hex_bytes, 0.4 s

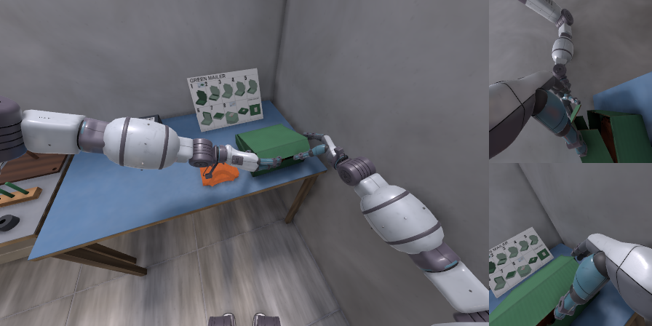R 267 529 544, -73 50 47, 49 -10 87, 119, tips 21 -14 152, 30 130 153, 6 131 155. L 73 506 454, 62 45 65, -78 22 59, 119, tips 22 14 152, 30 -129 154, 6 -130 154. Base. Head 0 50. Camera 1456, 0 77 64, 100 0 0

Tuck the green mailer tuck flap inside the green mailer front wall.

83B7F48097EE7FC90500F80A8027F48008008008008008007D67EC822800800800000800800800800800800800800800800800800800800
